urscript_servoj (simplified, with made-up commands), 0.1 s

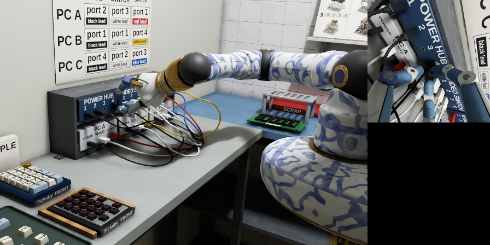R joints 41 95 90 128 -154 90 137, 610 125 132, 87 -2 -49, 29 -78 55, 20, tips 0 -19 147, 16 9 147, -16 9 147. Torso joints 510. Base. Camera -36 862 383, 50 -82 -29, -84 -54 6
servoj([0.7105, 1.6540, 1.5700, 2.2318, -2.6932, 1.5717, 2.3942])
rq_move(218)
set_thumb([0.000, -0.019, 0.147])
set_index([0.016, 0.009, 0.147])
set_middle([-0.016, 0.009, 0.147])
set_torso([0.510])
set_base([0.000, 0.000, 0.0000])

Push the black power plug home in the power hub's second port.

servoj([0.7085, 1.6543, 1.6021, 2.2410, -2.6731, 1.5928, 2.3761])
rq_move(219)
set_thumb([0.000, -0.018, 0.147])
set_index([0.015, 0.009, 0.147])
set_middle([-0.016, 0.010, 0.147])
set_torso([0.512])
set_base([0.000, 0.000, 0.0001])
